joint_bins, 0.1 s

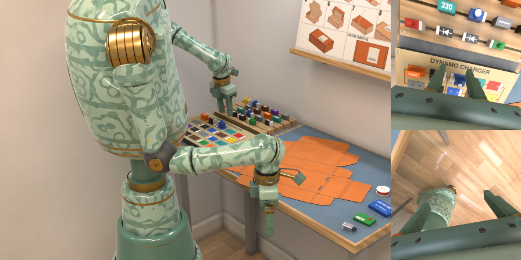R joints 6 -2 14 100 130 130 119, 362 -308 58, 0 0 -100, 0 -100 0, 110. L joints -14 67 -21 107 68 -72 87, 272 442 51, 8 5 -100, 61 -79 0, 41. Torso joints 477. Base. Camera 248 -1554 927, -5 90 -43, 100 2 -7

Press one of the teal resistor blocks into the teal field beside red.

128 128 128 128 128 128 128 255 136 127 128 114 137 129 113 95 128 128 128 128
